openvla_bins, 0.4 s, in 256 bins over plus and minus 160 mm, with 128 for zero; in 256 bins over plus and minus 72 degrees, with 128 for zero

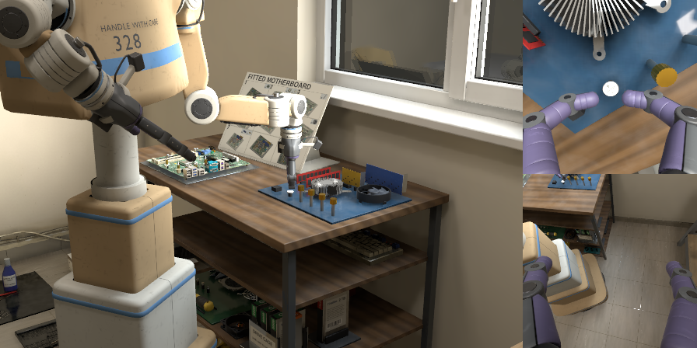R -167 -54 1112, 48 44 76, 71 32 -63, 126, tips 0 -74 146, 0 74 147. L 84 36 1930, 1 95 30, 2 30 -95, 23, tips 0 20 130, 0 -19 131. Base. Camera 651, -1 -95 -30

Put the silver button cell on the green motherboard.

128 128 128 128 128 128 255 128 128 128 128 128 128 128 137 131 128 127 128 47 128 128 128 128 128 128 128 128 128
